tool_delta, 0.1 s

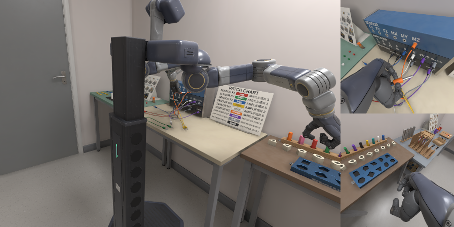R 510 249 552, 2 90 44, 90 18 -40, 10, tips 17 29 106, 18 65 108, 6 43 74, -10 40 66, -21 39 59. L 97 293 1454, 41 90 -15, 5 -18 -98, 2, tips 17 -34 106, 19 -57 107, 7 -45 62, -10 -43 55, -22 -42 50. Base. Camera 496, 2 30 95, 100 -6 0

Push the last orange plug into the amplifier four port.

R500500500500500500499t500500500i500500500m500500500r500500499l499500500 L492472498505503483498t501491495i502509495m500500500r501500500l500500500 B500500500
